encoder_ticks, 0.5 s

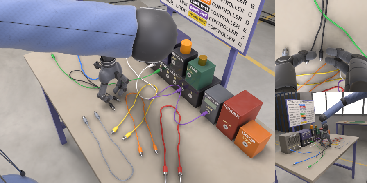R joints 78 45 -109 106 -69 -19 149, 649 -294 19, 1 -9 -100, 100 2 1, 24, tips 0 -24 159, 15 23 160, -15 23 160. Torso joints 855. Base. Camera 93 -925 874, 53 47 -70, 66 -75 0
2930,2565,807,3253,1258,1831,3742,24,0,-24,159,15,23,160,-15,23,160,855,0,0,2048

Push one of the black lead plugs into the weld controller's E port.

2920,2561,807,3242,1265,1826,3738,24,0,-24,159,15,23,160,-15,23,161,855,0,0,2048
